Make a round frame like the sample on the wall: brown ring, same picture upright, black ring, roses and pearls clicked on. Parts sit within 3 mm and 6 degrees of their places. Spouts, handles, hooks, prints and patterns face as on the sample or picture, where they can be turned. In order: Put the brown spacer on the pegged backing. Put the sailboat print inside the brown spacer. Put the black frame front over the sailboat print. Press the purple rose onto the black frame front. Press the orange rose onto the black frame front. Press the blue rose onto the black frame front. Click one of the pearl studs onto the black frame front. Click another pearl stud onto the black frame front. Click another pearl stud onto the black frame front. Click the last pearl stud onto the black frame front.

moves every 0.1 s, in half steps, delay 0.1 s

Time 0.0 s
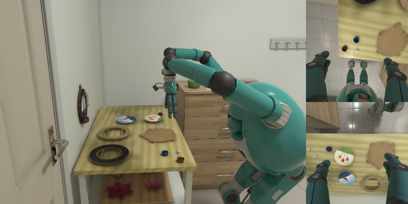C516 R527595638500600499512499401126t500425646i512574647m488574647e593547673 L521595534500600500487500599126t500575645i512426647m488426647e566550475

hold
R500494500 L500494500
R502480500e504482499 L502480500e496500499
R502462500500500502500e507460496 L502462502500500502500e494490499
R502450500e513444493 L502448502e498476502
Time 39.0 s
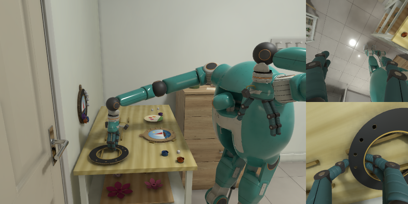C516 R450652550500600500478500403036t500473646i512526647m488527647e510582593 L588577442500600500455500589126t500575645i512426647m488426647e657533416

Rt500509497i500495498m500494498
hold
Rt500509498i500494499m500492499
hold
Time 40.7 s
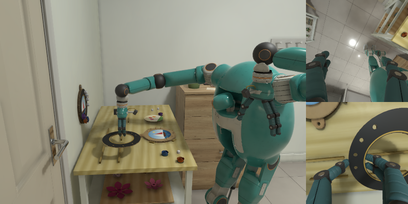C516 R462637564499600500506500400035t500474645i512526646m488527646e512576621 L588577442500600500455500589126t500575645i512426647m488426647e657533416

R575502587501448497500e547468606
R576502589499448498500
R575502587499450498500
R572502584499450498500
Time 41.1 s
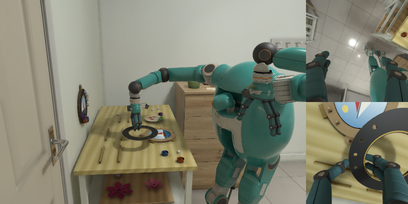C516 R478637583499600500543500410035t500474645i512526646m488527646e522570644 L588577442500600500455500589126t500575645i512426647m488426647e657533416

R567508578501454497500
R559514570502460499500
R544528551500470500500
R528538534499480498500
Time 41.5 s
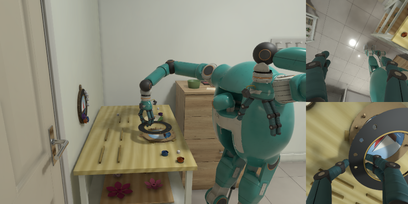C516 R492639600499600500570501429035t500474645i512526646m488527646e534559659 L588577442500600500455500589126t500575645i512426647m488426647e657533416

R514538516
R502530505
R500518500
hold
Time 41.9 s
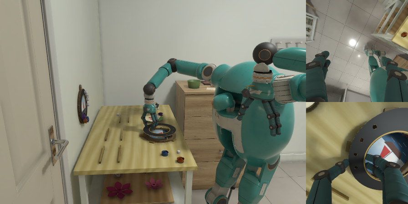C516 R496646604500600500577500436035t500474645i512526646m488527646e537558661 L588577442500600500455500589126t500575645i512426647m488426647e657533416

hold
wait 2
R498506496500496500500
R499512494
R500514496498496501500
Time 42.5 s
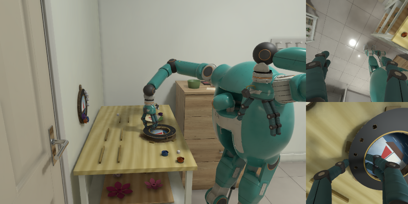C516 R496647604500600500577500436035t500474645i512526646m488527646e536559661 L588577442500600500455500589126t500575645i512426647m488426647e657533416

R499512498
R500510500
R500506500501500502500
R500506500
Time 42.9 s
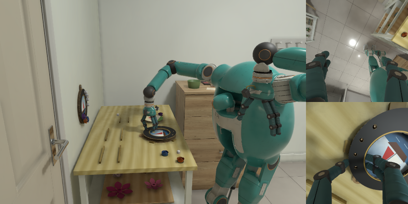C516 R496650604500600499578500438035t500474645i512526646m488526646e536561660 L588577442500600500455500589126t500575645i512426647m488426647e657533416

R500506500503500503500
hold
R500506500503500503500
hold
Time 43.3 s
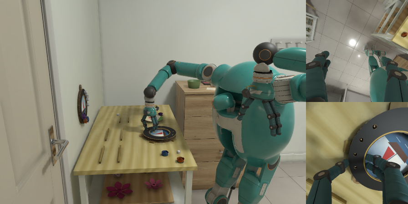C516 R496650603498600500578502438035t500474646i512526646m488526646e536561660 L588577442500600500455500589126t500575645i512426647m488426647e657533416

hold
Rt500507498i500496499m500495499
R498504501t500502500i500499500m500498500
Rt500499500i500501500m500501500
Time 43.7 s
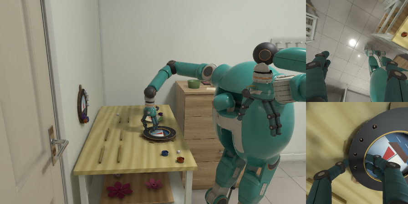C516 R496650603498600501578503438035t500474646i512526646m488526646e536561660 L588577442500600500455500589126t500575645i512426647m488426647e657533416

Rt500498500i500502500m500502500
Rt500497499i500503500m500503500
R500500500t500496499i500505500m500505500
R502492499t500493500i500509501m500509501
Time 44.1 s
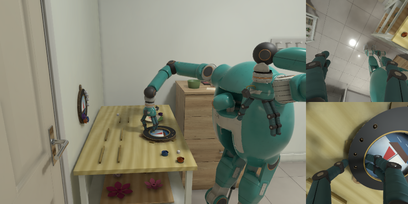C516 R496650604498600501578503438040t500471645i512527646m488528646e536561660 L588577442500600500455500589126t500575645i512426647m488426647e657533416

R502478499t500495500i500509501m500509501
R500456500499500498500i500504500m500503500
R500440500i500500501
R500434500499500498500i500499500m500498500
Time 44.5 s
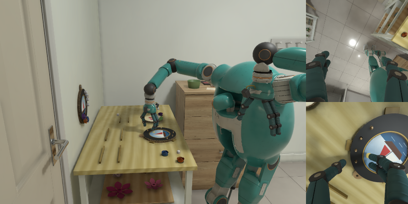C516 R496643604498600501578502438053t500465645i512535646m488536646e536558661 L588577442500600500455500589126t500575645i512426647m488426647e657533416

R500438500498500496500i500499500
R500452500
R500468500
R500484500
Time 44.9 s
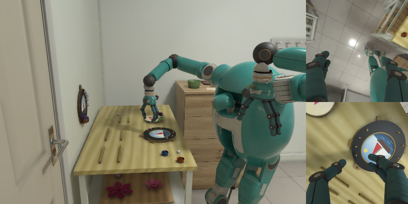C516 R496631603500600500578501438052t500465645i512534647m488534646e538551661 L588577442500600500455500589126t500575645i512426647m488426647e657533416

R500496500
hold
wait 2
B499500499
B495496489
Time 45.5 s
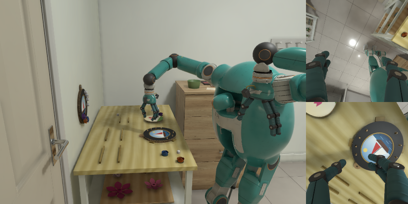C516 R496630604500600500578500438052t500465645i512534647m488534646e539550661 L588577442500600500455500589126t500575645i512426647m488426647e657533416

B487489473
B479482455
B473478444
B471477439
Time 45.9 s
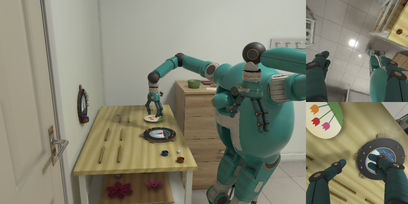C516 R505630623500600501572500430052t500465645i512534647m488534646e550550673 L581577453501600500464500593126t500575645i512426647m488426647e650533420

B473479444
B479484455
B487490472
hold
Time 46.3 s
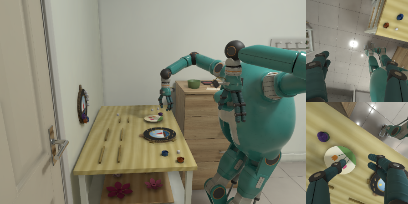C516 R525630652500600500560500420052t500465645i512534647m488534646e578550696 L574577473500600500479500598126t500575645i512426647m488426647e635533430

hold
hold
hold
hold
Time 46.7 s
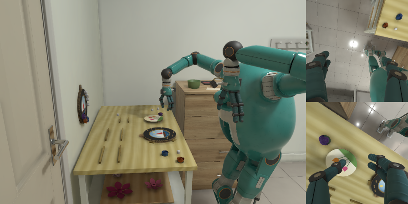C516 R525630652500600500560500420052t500465645i512534647m488534646e581550698 L573577473501600500479500598126t500575645i512426647m488426647e633533431

hold
hold
hold
hold
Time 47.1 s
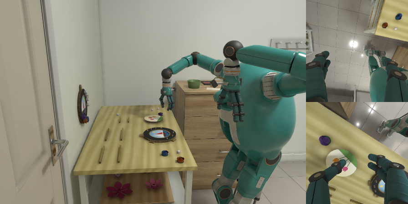C516 R525630653500600500560500420052t500465645i512534647m488534646e581550698 L573577473500600500479500598126t500575645i512426647m488426647e633533431

hold
E505500
E526500
E555500
E580500
E585500
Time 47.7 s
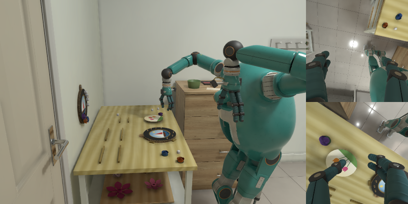C516 R525630653500600500560500420052t500465645i512534647m488534646e581550698 L574577473500600500479500598126t500575645i512426647m488426647e633533431

E568500
hold
hold
hold
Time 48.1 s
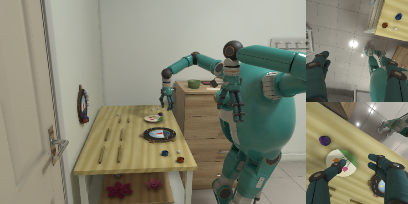C516 R525630653500600500560500420052t500465645i512534647m488534646e581550698 L574577473500600500479500598126t500575645i512426647m488426647e633533431

hold
hold
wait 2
R497504511t500499500i500501500m500501500
R494508524
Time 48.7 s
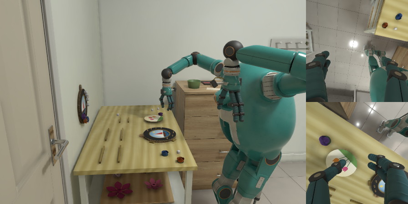C516 R525630653500600500560500420052t500465645i512534647m488534646e581550698 L574577473500600500479500598126t500575645i512426647m488426647e633533431

R488516542
R482522560m500501500
R477528578
R475532587
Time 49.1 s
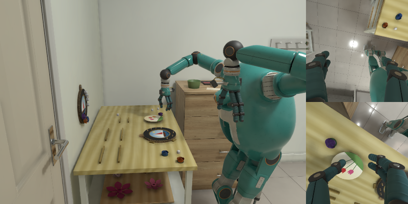C516 R523633661500600500560500420053t500464645i512535647m488535646e583550699 L574577473500600500479500598126t500575645i512426647m488426647e633533431

R477530580
R481524569
R486518549
R491512531
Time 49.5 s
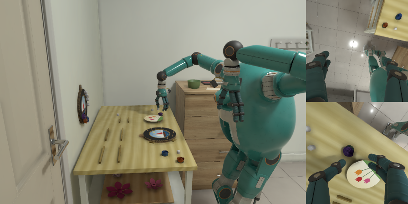C516 R518639678500600500560500420054t500464645i512535647m488535646e584551699 L574577473500600500479500598126t500575645i512426647m488426647e633533431

R496506516500500500500
hold
hold
hold
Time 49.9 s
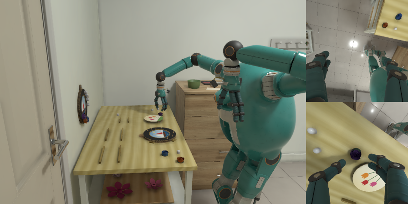C516 R517641683500600500560500420054t500464645i512535647m488535646e583552699 L574577473500600500479500598126t500575645i512426647m488426647e633533431

hold
R501508504t500501500i500499500m500499500
R500518506t500504500i500497500m500497500
R500528506t500503500
R500530506m500498500
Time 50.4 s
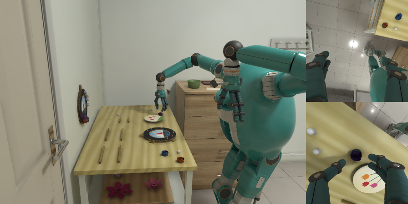C516 R517643683500600500560500420052t500465645i512534647m488534646e583553699 L574577473500600500479500598126t500575645i512426647m488426647e633533431

R501528504t500505499i500495499m500495499
R500524502t500501500i500499500m500499500
R500522500t500505500i500497500m500497500
R500518500t500499501i500500501m500500501
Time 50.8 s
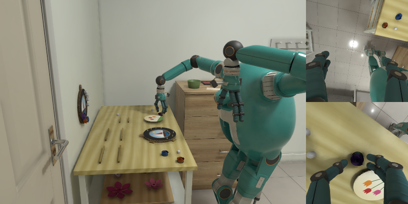C516 R517649684500600500560500420044t500469645i512530646m488530646e582557699 L574577473500600500479500598126t500575645i512426647m488426647e633533431

R500512500
Ri500501500
Rt500499500
hold
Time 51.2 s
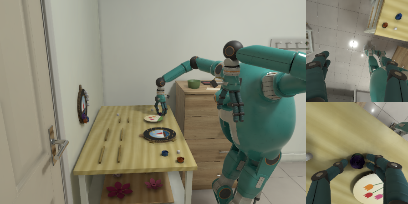C516 R517652684500600500560500420045t500469646i512531647m488531647e582559699 L574577473500600500479500598126t500575645i512426647m488426647e633533431

Rt500505500i500495500m500495500
Rm500494500
Rt500505500i500495500m500494500
Rt500505500i500495500m500494500
Rt500505500i500495500m500494500
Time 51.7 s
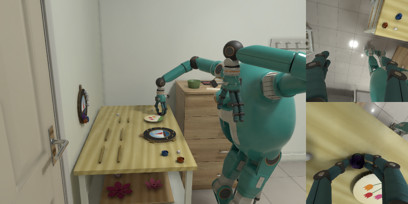C516 R517652684500600500560500420034t500474646i512526647m488525647e582559699 L574577473500600500479500598126t500575645i512426647m488426647e633533431

Rt500505500i500495500m500494500
Rt500502499i500499499m500498499
Rt500507498i500496499m500496498
Rt500511496i500493498m500493497
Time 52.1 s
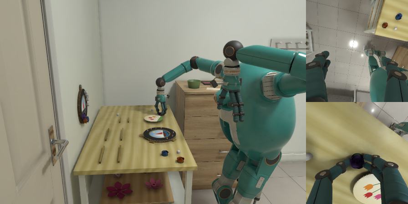C516 R517652684500600500560500420030t500475646i512524647m488522647e582558699 L574577473500600500479500598126t500575645i512426647m488426647e633533431

Rt500512496i500492498m500491497
Ri500491497
hold
Rm500491498
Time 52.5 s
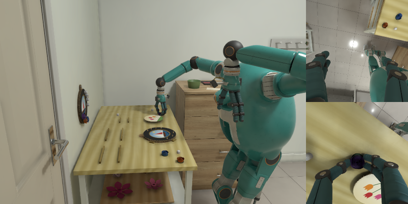C516 R517652684500600500560500420028t500477645i512523646m488522646e582558699 L574577473500600500479500598126t500575645i512426647m488426647e633533431

Ri500492498
hold
R500498500
R500486500
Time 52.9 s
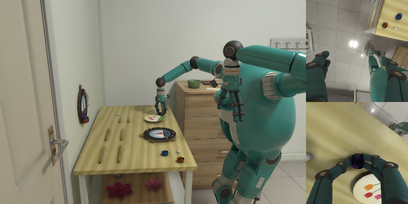C516 R517652684500600500560500420028t500477645i512523646m488522647e582558699 L574577473500600500479500598126t500575645i512426647m488426647e633533431

R500470498
R500452492
R501442481500502500500
R503448454500506500500
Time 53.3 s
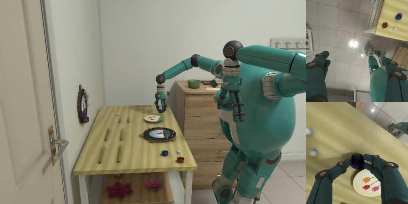C516 R517644683500600500560500420028t500477645i512523646m488522647e583555699 L574577473500600500479500598126t500575645i512426647m488426647e633533431

R503460423500508500500
R503478400500510500500
R506492387500512498500
R506498379500512498500e459538486
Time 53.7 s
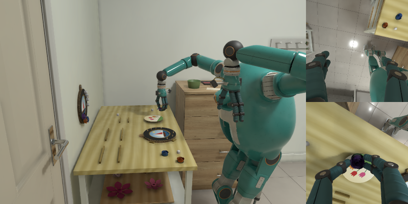C516 R518637666500600500554500416028t500477645i512523646m488522647e582553699 L574577473500600500479500598126t500575645i512426647m488426647e633533431

R504500379500512500500e448542476
R504500377500514500500
R504498377498514500500
R507504376498514500500
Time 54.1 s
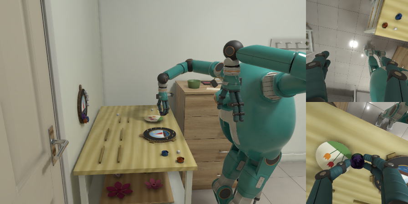C516 R518636639500600500546500411028t500477645i512523646m488522647e571563694 L574577473500600500479500598126t500575645i512426647m488426647e633533431

R505502377500512500500
R504500377500512500500
R504500379500514500500
R505500377500514500500
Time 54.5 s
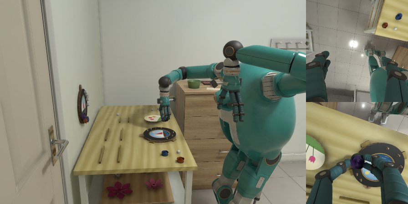C516 R520637612500600500538500407028t500477645i512523646m488522647e556575681 L574577473500600500479500598126t500575645i512426647m488426647e633533431

R506500379500512500500
R505504383498512500500
R503508390498512500500
R502518404498510500500
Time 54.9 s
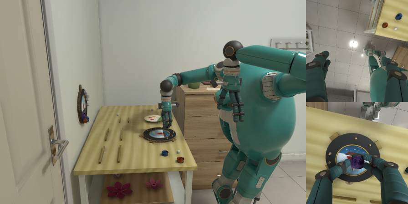C516 R521637586500600500529500404028t500477645i512523646m488522647e543583661 L574577473500600500479500598126t500575645i512426647m488426647e633533431

R502526427500508500500
R502530458
R500528485
R502518500
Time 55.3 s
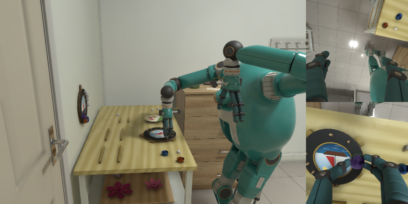C516 R521642573500600500524500403028t500477645i512523646m488522647e539588646 L574577473500600500479500598126t500575645i512426647m488426647e633533431

hold
R500502500
hold
hold
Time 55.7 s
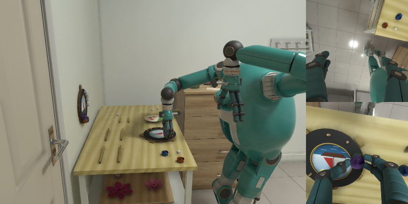C516 R521644573500600500524500403028t500477645i512523646m488522647e540589646 L574577473500600500479500598126t500575645i512426647m488426647e633533431

hold
R502506500
R503514497
R501516498
R500512498
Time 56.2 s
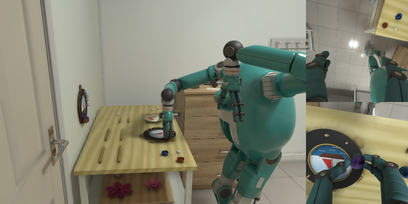C516 R522646573500600500524500403028t500477645i512523646m488522647e540590646 L574577473500600500479500598126t500575645i512426647m488426647e633533431

R500508500
hold
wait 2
R500502500t500516494i500487496m500486495
R500506500t500521492i500484495m500482494
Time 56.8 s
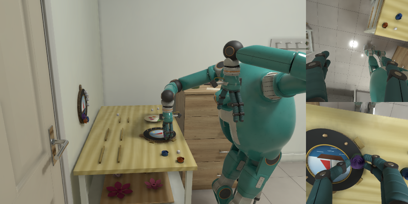C516 R522647573500600500524500403028t500477645i512523646m488522647e540591645 L574577473500600500479500598126t500575645i512426647m488426647e633533431

R500514500
R500520500i500484495
R500528500m500483494
R499534502
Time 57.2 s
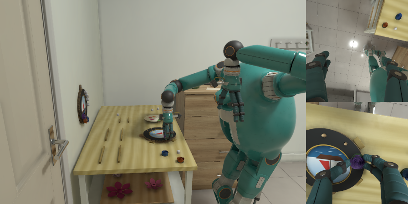C516 R522648573500600500524500403027t500478645i512522646m488521646e540591645 L574577473500600500479500598126t500575645i512426647m488426647e633533431

R499534502
R499534502
hold
hold
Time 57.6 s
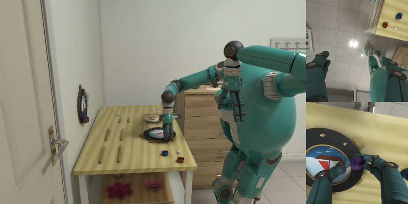C516 R522649572499600499524499403026t500477644i512521645m488520645e541592645 L574577473500600500479500598126t500575645i512426647m488426647e633533431

R499522504
R499512504
R499502502
R500494502
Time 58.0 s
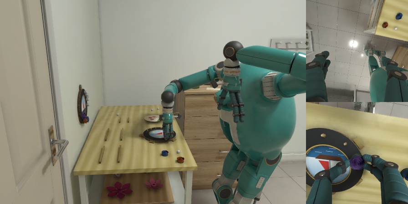C516 R522648572500600500524500403027t500477645i512521645m488520646e540592645 L574577473501600500479500598126t500575645i512426647m488426647e633533431

R500494502
hold
hold
hold
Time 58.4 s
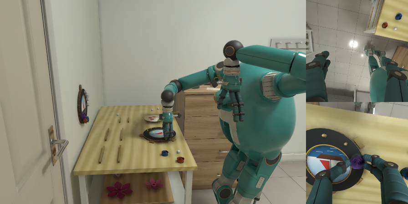C516 R522647573500600500524500403027t500477645i512522646m488521646e540591645 L574577473500600500479500598126t500575645i512426647m488426647e633533431

hold
R500506498t500511497i500492498m500491498
R500508498t500500499i500499500m500499500
Rt500499500i500501500m500501500
R502504500t500498500i500503500m500503500
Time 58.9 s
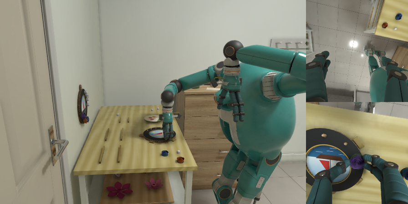C516 R522648572500600500524500403029t500475645i512523646m488521646e540591645 L574577473500600500479500598126t500575645i512426647m488426647e633533431

Rt500497500i500504500m500504500
R500502500t500492500i500508500m500509500
R500490500t500489500i500510500m500511500e496488501
R500474500t500492500m500509500
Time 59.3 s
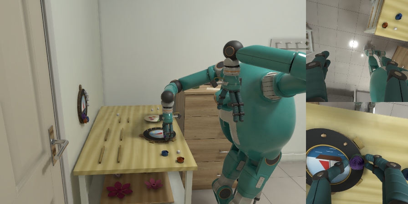C516 R522648572500600500524500403041t500470645i512529646m488528647e540591645 L574577473500600500479500598126t500575645i512426647m488426647e633533431

R500456494
R504446483
R511452456
R518470425
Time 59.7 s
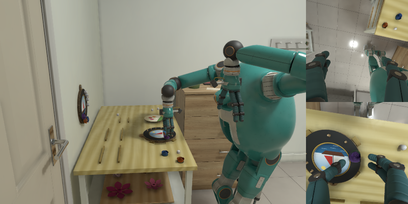C516 R522638570500600500524500403053t500464645i512534646m488534646e538587644 L574577473500600500479500598126t500575645i512426647m488426647e633533431

R523490403
R524506393
R525514388
R524516386
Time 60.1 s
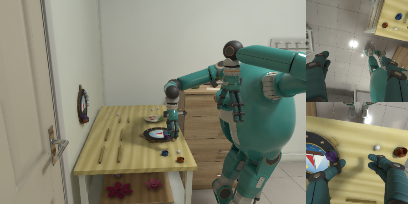C516 R527637549500600500524500403054t500464645i512535646m488535646e535586626 L574577473500600500479500598126t500575645i512426647m488426647e633533431

R523514389
R524514393
R522514408
R517512423
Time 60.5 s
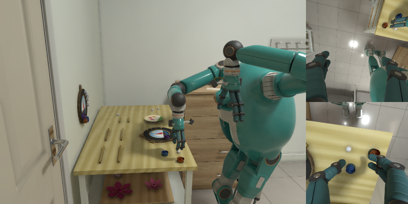C516 R533640525501600501524500403054t500464645i512535646m488535646e539586602 L574577473500600500479500598126t500575645i512426647m488426647e633533431

R513508445
R508504465
R502502483
hold
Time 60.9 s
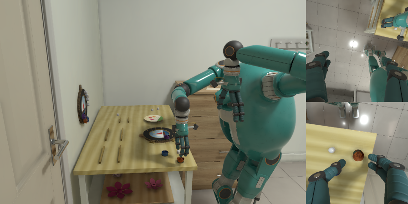C516 R535641515500600500524500403054t500464645i512535646m488535646e543585589 L574577473500600500479500598126t500575645i512426647m488426647e633533431

hold
hold
hold
R500510502t500501500m500499500
R500520502t500507499i500495500m500495499
